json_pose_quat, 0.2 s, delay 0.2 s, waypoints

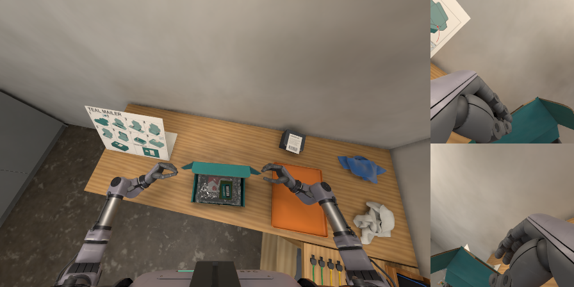R 327 -240 994, -5 100 -2, 99 5 9, 22, tips 15 28 124, 22 65 125, 5 65 125, -12 66 122, -32 67 110. L 335 195 993, -14 -99 -2, -99 14 -8, 0, tips 14 -42 124, 21 -52 126, 5 -50 125, -11 -51 122, -29 -52 110. Base. Head 0 69. Camera 216 0 1685, 36 0 -93, 0 -100 0
{"right": {"position": [0.327, -0.240, 0.994], "rotation": [0.484, -0.468, -0.538, -0.507], "gripper": 0.022, "thumb": [0.015, 0.028, 0.124], "index": [0.022, 0.065, 0.125], "middle": [0.005, 0.065, 0.125], "ring": [-0.012, 0.066, 0.122], "little": [-0.032, 0.067, 0.110]}, "left": {"position": [0.335, 0.195, 0.993], "rotation": [0.510, 0.443, -0.558, 0.481], "gripper": 0.000, "thumb": [0.014, -0.042, 0.124], "index": [0.021, -0.052, 0.126], "middle": [0.005, -0.050, 0.125], "ring": [-0.011, -0.051, 0.122], "little": [-0.029, -0.052, 0.110]}, "base": [0.000, 0.000, 0.000], "head": [0.000, 1.200]}

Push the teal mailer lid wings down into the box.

{"right": {"position": [0.327, -0.238, 0.995], "rotation": [0.486, -0.471, -0.532, -0.509], "ring": [-0.013, 0.065, 0.122], "little": [-0.032, 0.067, 0.109]}, "left": {"position": [0.336, 0.195, 0.993], "thumb": [0.016, -0.045, 0.123], "index": [0.021, -0.048, 0.125], "middle": [0.005, -0.050, 0.124], "ring": [-0.012, -0.052, 0.122], "little": [-0.029, -0.053, 0.110]}, "head": [-0.001, 1.200]}
